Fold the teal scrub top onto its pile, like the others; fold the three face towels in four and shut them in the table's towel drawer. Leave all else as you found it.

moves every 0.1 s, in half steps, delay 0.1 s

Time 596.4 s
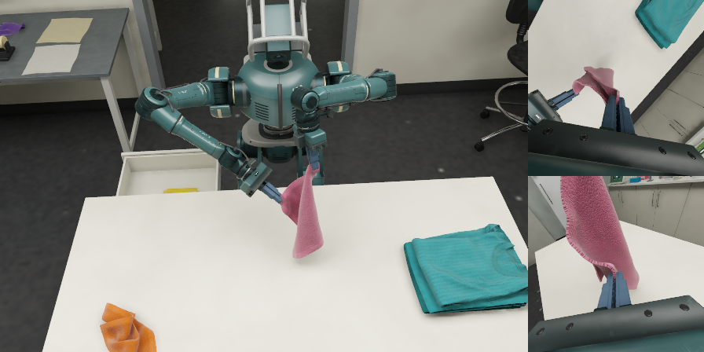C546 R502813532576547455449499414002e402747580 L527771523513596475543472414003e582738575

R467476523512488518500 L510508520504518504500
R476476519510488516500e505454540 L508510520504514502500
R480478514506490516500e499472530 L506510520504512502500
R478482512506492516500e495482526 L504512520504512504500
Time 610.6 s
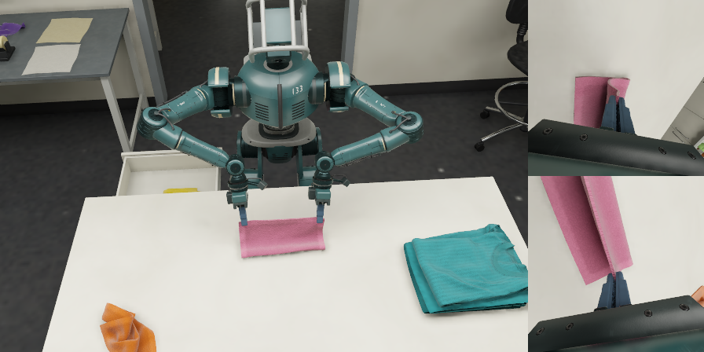C546 R471849535509589456501456410002e400766573 L535852538492589455502455411003e609781575

R498532522484500502500e490554498 L496528520486500500500
R498532522484500502500e488554500 L496530522484500500500
R496532520486500500500e496544500 L498530520486500498500
R496530518488500500500e496536500 L498528520488500500500
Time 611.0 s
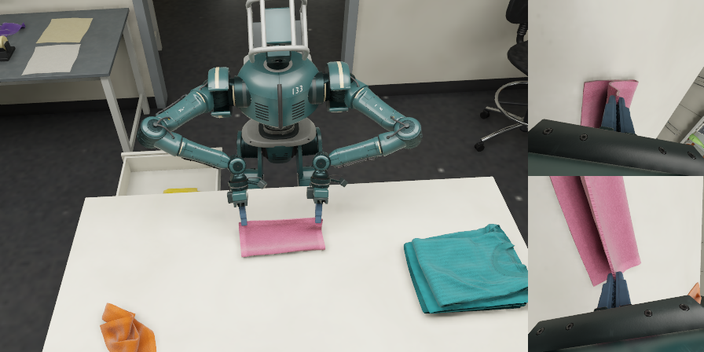C546 R470856540509584447501446416002e398776573 L534858542492584447502446416003e609787575

R498526518490500500500e494540504 L498522516490500500500e498518498
R500524516492500500500e492544508 L498520514492500500500e494520498
R498520512494500500500e496540508 L498516512492500500500
R498518510494500500500 L500514510
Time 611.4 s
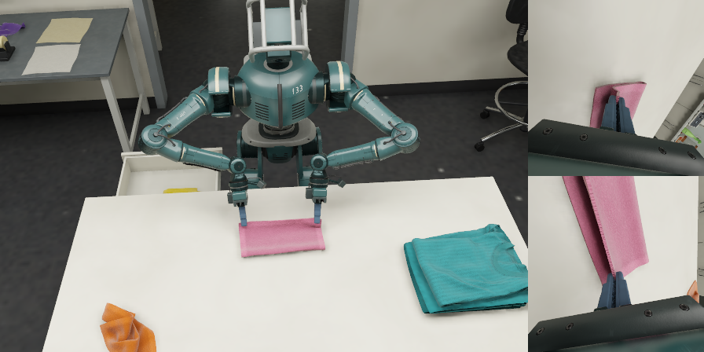C546 R469862544510580441501441420002e397784574 L533863546493580441502441420003e607792575

R500512508 L500510508496500500500
hold
R500502502
hold
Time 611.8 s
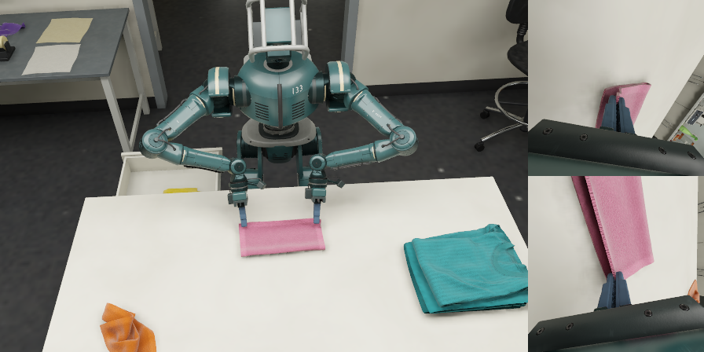C546 R469864545510579439501439421002e396788574 L533865547493578438502438421003e607795575

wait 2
R500498500498500500510 L500500500500500500510
R500498500498498500513 L500498502500500500513
R498496502
R498496504500500502508 L500496504500500500508
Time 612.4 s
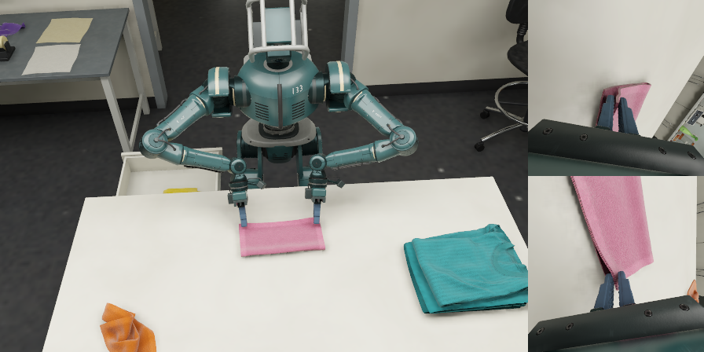C546 R469864545510578438501438422014e396788575 L533865548493578438502438421014e607795575

R500496504
R502498504 L500498502
hold
L500498502
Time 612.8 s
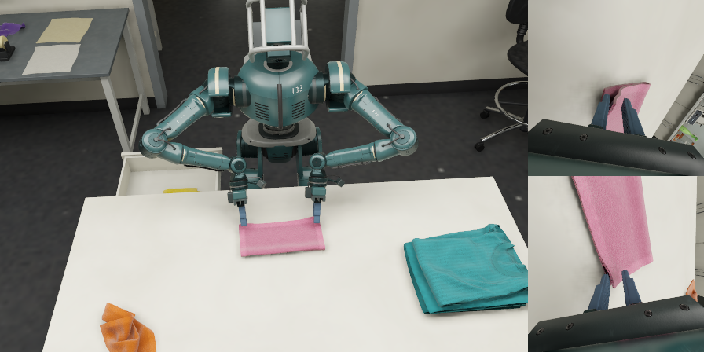C546 R469863546509578438502438422022e396788574 L533865548493578438502438421022e607795575

hold
hold
R496494502502498500500 L502498500
R492486506504498498503 L504496502
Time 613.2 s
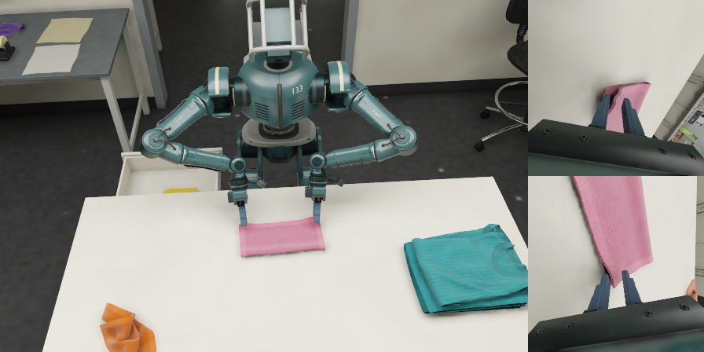C546 R469863546509578438502438422022e396788574 L533864548493578438502438421022e607795575

R490480510506500498500 L504494504502500500500
R490480510508500500503 L506492506504500498503
R490478508510502500500 L506490504
R490478508510504498500 L508488506504500500500
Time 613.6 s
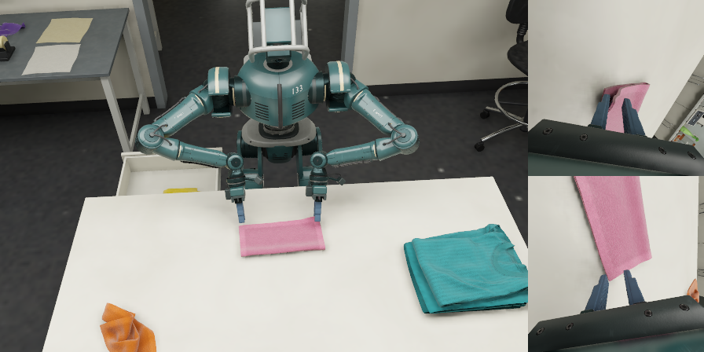C546 R467860548510581442502441419028e393785577 L534863549493579440501440420025e608793576

R496480502512510494500 L508488506
R504482494514518494503 L508486508504500500500
R508484488516522494500e514478486 L510486508506500500500
R508482488516524492500 L512484508506500500503
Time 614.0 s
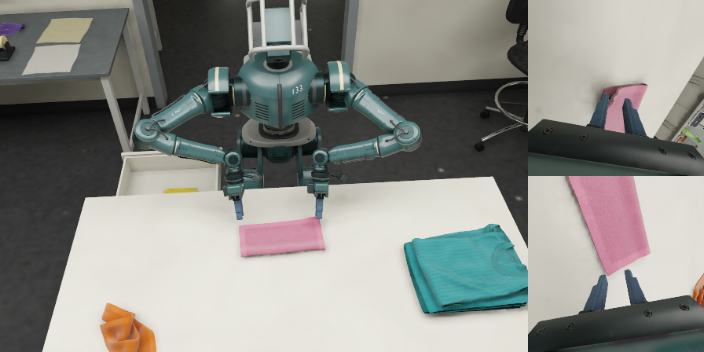C546 R466856548509585448494449414031e392781578 L536861551493581442501442419025e610791577

R508482488516526492500 L514484506506500500500
R510482488518526492503 L516486500506500500500
R512482488518526492500 L518486496508500500500
R510480488518526492500 L518486498508500500500
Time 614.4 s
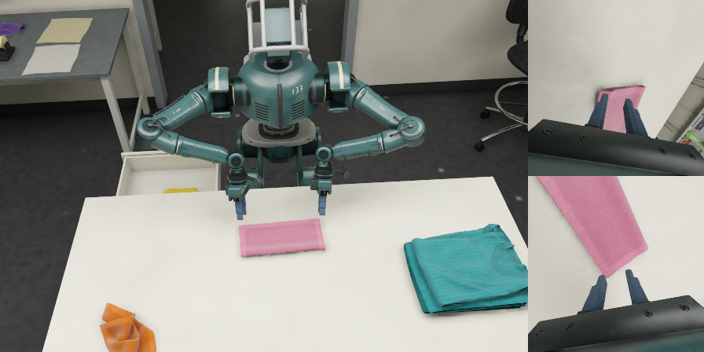C546 R468852546505591458476461411034e395777576 L539857552493583445502445416028e614788580

R510480490518526492500 L516486498508500500500
R510480490518524492504 L516488498508500500500
R512480488518524492500 L518488496508500500500
R512482488518526492500 L518488498506500500500
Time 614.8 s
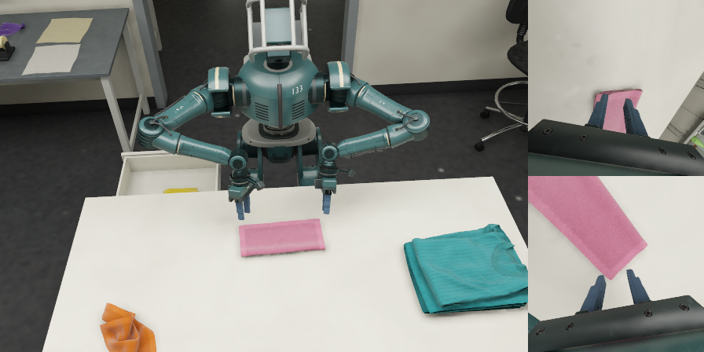C546 R470848544504595470458474413038e397775574 L542854551493586450502450413028e618784583

R518488488514528492500e518492486 L518486496506500500500
R524496491510530494500e528492481 L518486498508500500503
R528504489508530498500e535500475 L520486496508500500500e512478518
R532508489508530498503 L518488498508500500500
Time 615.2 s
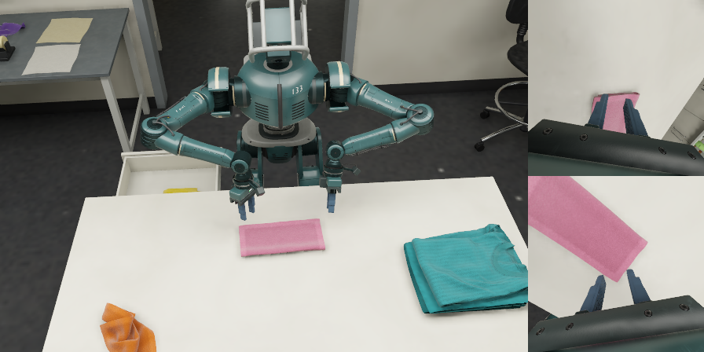C546 R474845542504598480440486421038e401774571 L546852551492589455502455411029e621781587

R534510489508532498500 L518486496508500500500
R534510491506532498500 L518486498508500500500
R534510491506530498500 L518486498508500500500
R534510489506530498500 L518488498508500500500
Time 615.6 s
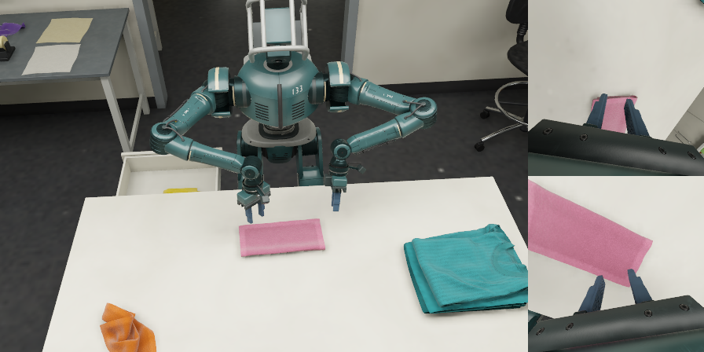C546 R481847539501599485423491437041e409775565 L550849550492591460502460408031e624778591

R536510489508532498500 L518488496508500500500
R536508491508532498503 L518486496506500500500
R534508491506530498500 L518486498506500500500
R534508491506530498500 L518488498508500500500
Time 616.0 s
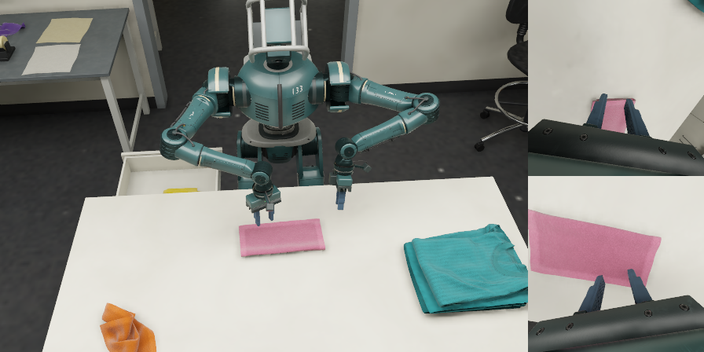C546 R489849537500600491411495455043e418778561 L554846550492593465502465406031e626776594

R532508491506528498500 L516488498508500500500
R530508491506526498500 L514488498506500500500
R526506493504524498500 L512490498504500500500
R524506495504520498500 L512490498504500500500
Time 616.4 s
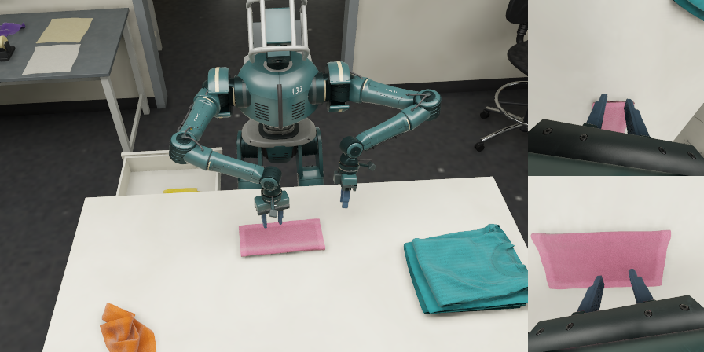C546 R496851535499600495403498475044e425780559 L557843549492595470502470405031e628775597

R520506494504518500500 L510492498504500500500
R518504494504516500503 L508494498504500500500
R514504494502512498500 L508494498504500498500
R512504496502510498500 L506494500
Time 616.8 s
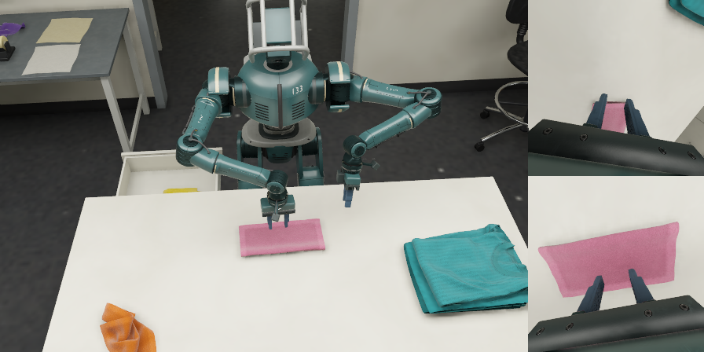C546 R500852534499600499401499488044e430782558 L559842549491596472501472404031e629774599

L504498500502500500500
R504500500500502500500
L500500500
hold
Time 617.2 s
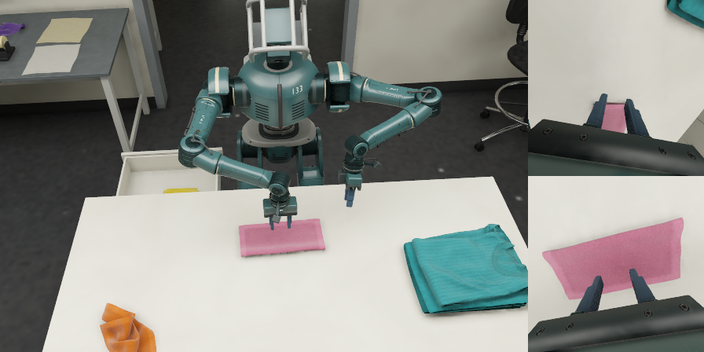C546 R502852534500600499400500493047e431782557 L560841549492596474502474403031e629774599

hold
hold
R500516500
R500532500
R500546500e510514498
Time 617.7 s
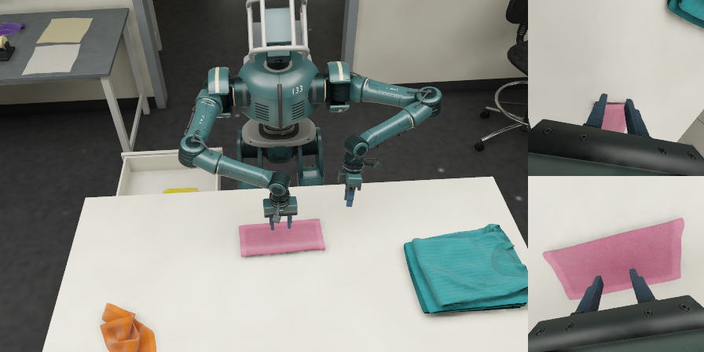C546 R502853534500600499400500493047e432783557 L560841549492596474502474403031e629774599

R500548500e512520498
R500546500502498500500e508524500
R500540500
R500524500
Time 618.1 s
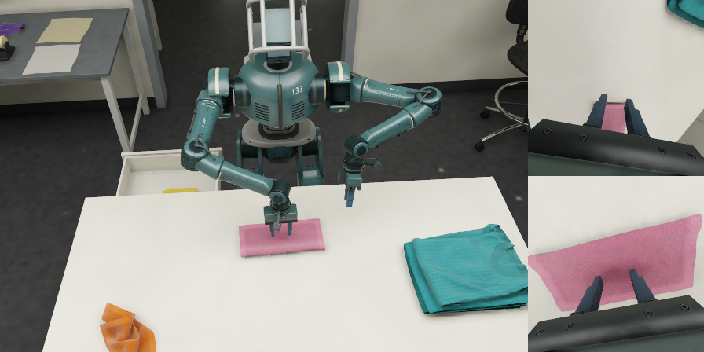C546 R502863534500600500400500493047e433787557 L560841549492596474501474403031e629774599

hold
hold
hold
R500502500
R500506500
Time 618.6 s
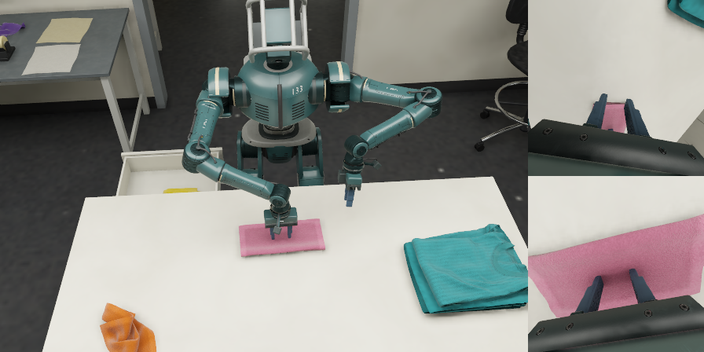C546 R502866534500600500400500492047e434789557 L560841549492596474502474403031e629774599

R500510500
R500510500
R500510500
R500510500500500500497
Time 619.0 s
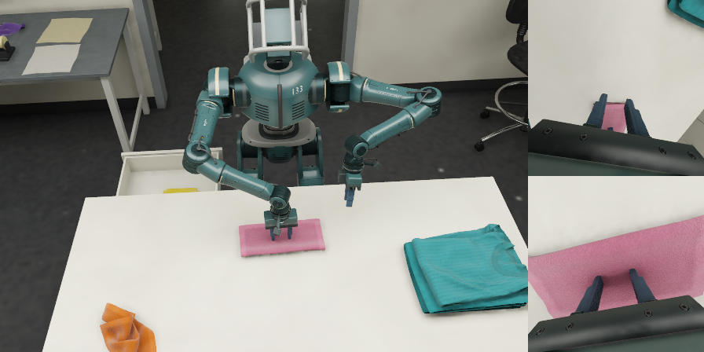C546 R502868533500600500400500492047e434790557 L560841549492596474502474403031e629774599

R500510500
R500510500
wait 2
R498510502
hold
R498508500500500502497
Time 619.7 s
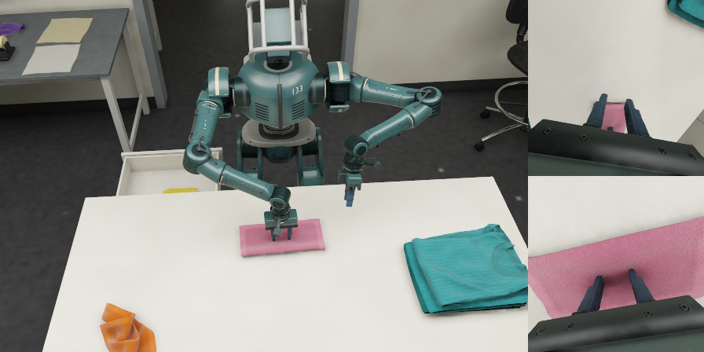C546 R502868533500600500400500492044e434790557 L560841549492596474502474403031e629774599

hold
R498510502
hold
R498510502500500500494
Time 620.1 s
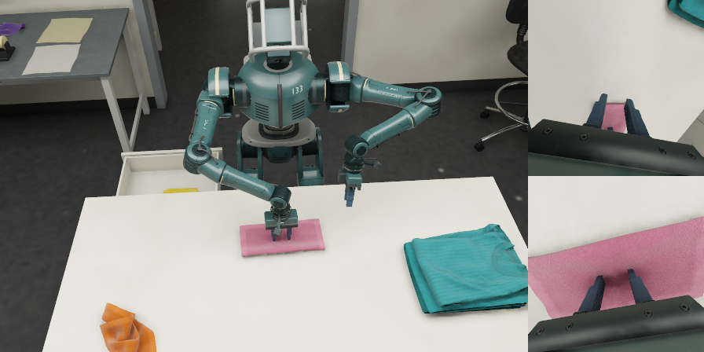C546 R502868533500600500400500492041e435790557 L560841549492596474502474403031e629774599

hold
hold
hold
R498508502502500500497
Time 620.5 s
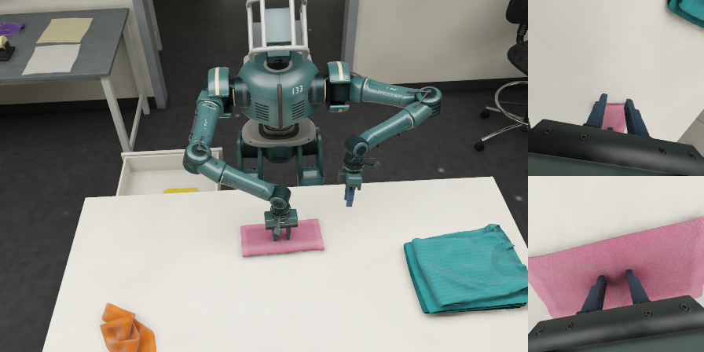C546 R502868533500600499400500492036e434790557 L560841549492596474502474403031e629774599

hold
R498510500
hold
R498510502500502502495
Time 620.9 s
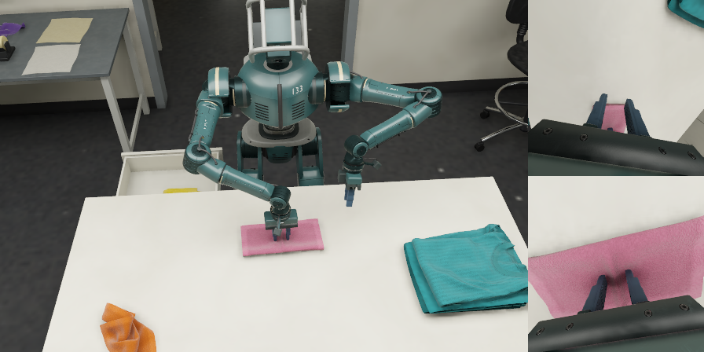C546 R502868533500600500400500492033e434790557 L560841549492596474502474403031e629774599

hold
hold
hold
R498508502502498500495
R498510502
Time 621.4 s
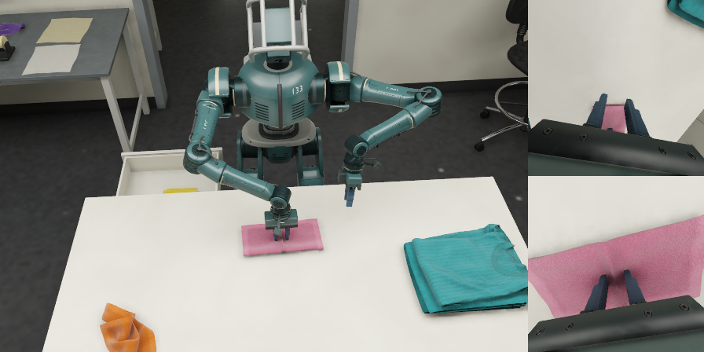C546 R502868533500600499400500493029e435790557 L560841549492596474502474403031e629774599

hold
hold
R498510502500500500496
hold
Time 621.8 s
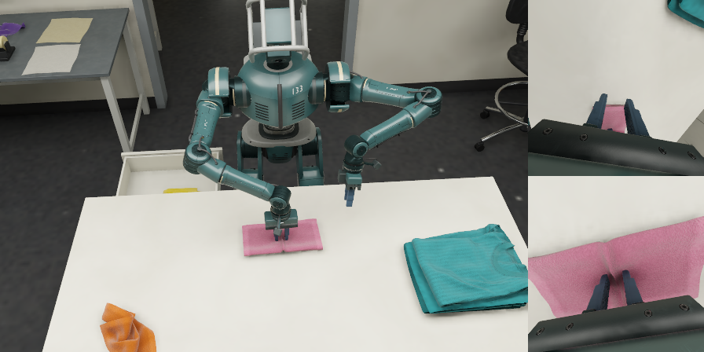C546 R502868533500600500400500492021e435790557 L560841549492596474502474403031e629774599

hold
hold
R498508502502500502495
R498510502
hold
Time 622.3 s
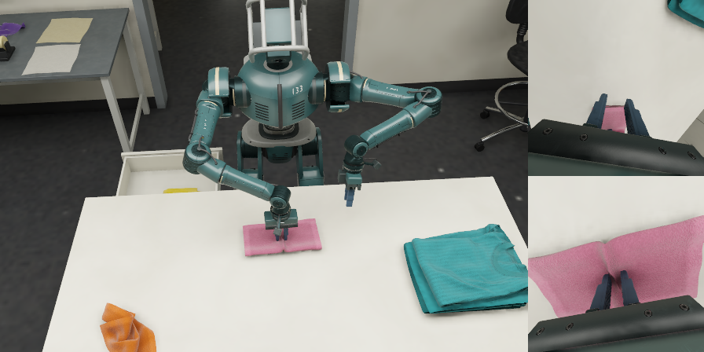C546 R502868533500600500400500492017e434790557 L560841549492596474502474403031e629774599

hold
R498510500500500500491
R498510500500500500491
R496510502502500500495
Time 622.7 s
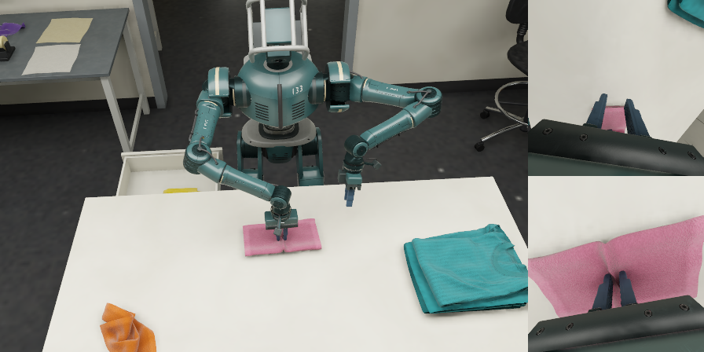C546 R502868533500600500400500492010e435790557 L560841549492596474502474403031e629774599

R496510502502500500495
hold
R498510502500500502500
hold
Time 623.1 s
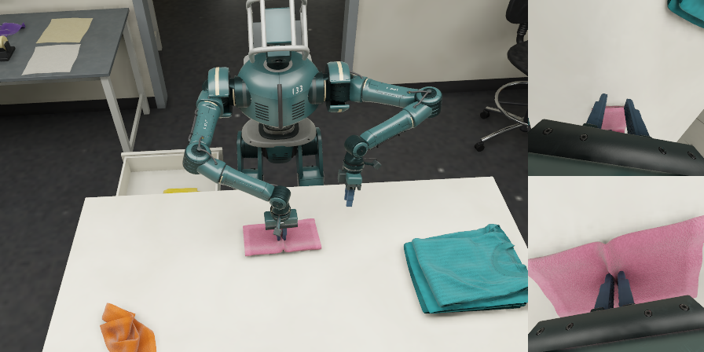C546 R502868533501600500400501492009e434790557 L560841549492596474502474403031e629774599

hold
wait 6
R498498500
R498494502
R498486502
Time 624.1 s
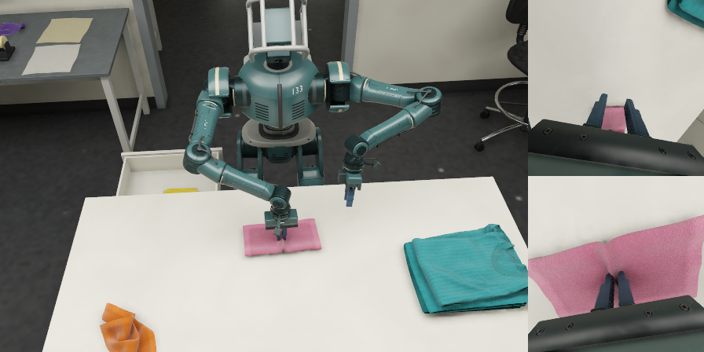C546 R502868533500600500400500492008e434790557 L560841549492596474502474403031e629774599

R498478502
R498468500
R498462500
R500456500
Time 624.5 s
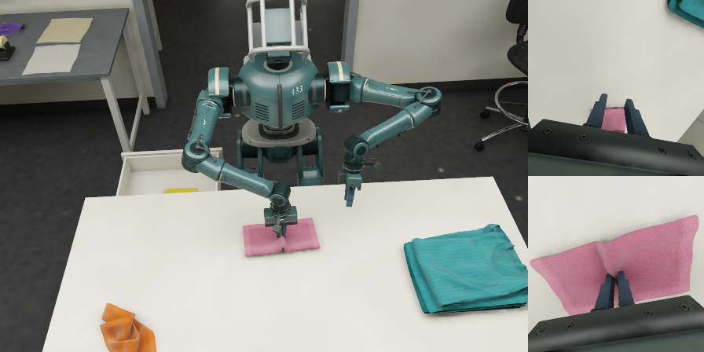C546 R502864534500600500400500493008e433788557 L560841549492596474502474403031e629774599

R500456502
R500456502
R498456502502500500500
R496454502
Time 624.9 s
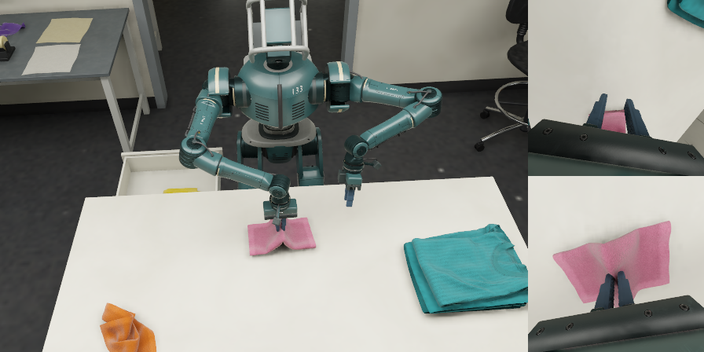C546 R502854534500600500400500492008e432783557 L560841549492596474502474403031e629774599

R494456504
R492456506
R490458508
R488458510
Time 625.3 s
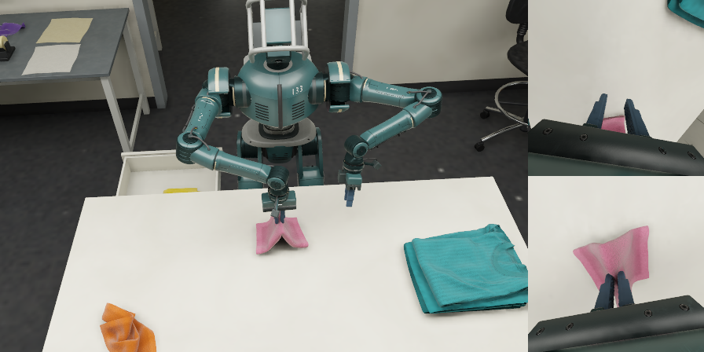C546 R500845535500600501400500492008e430778558 L560841549492596474502474403031e629774599

R488458512
R488458510
R488460510
R490460510
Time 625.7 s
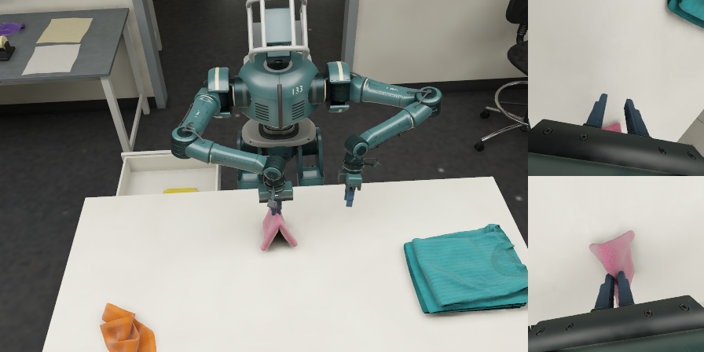C546 R498836537500600500400500493008e426774559 L560841549492596474502474403031e629774599

R490462510
R490468508
R492472506
R494478506
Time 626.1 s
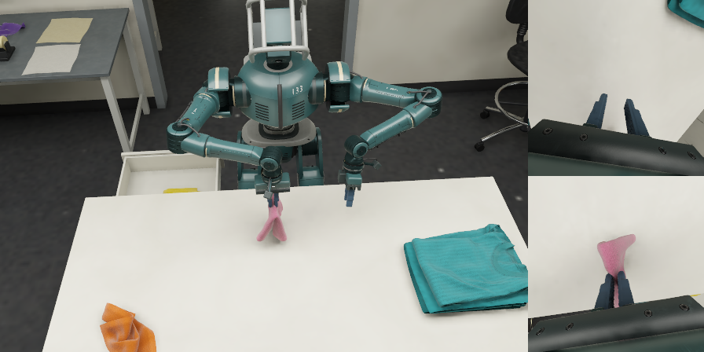C546 R496828539500600500400500492008e423770560 L560841549492596474502474403031e629774599

R496482504
hold
hold
hold
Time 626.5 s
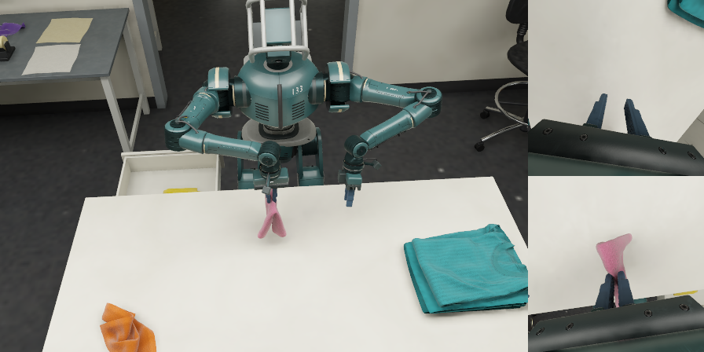C546 R495824540500600500400500492008e422768561 L560841549492596474502474403031e629774599

hold
hold
hold
hold
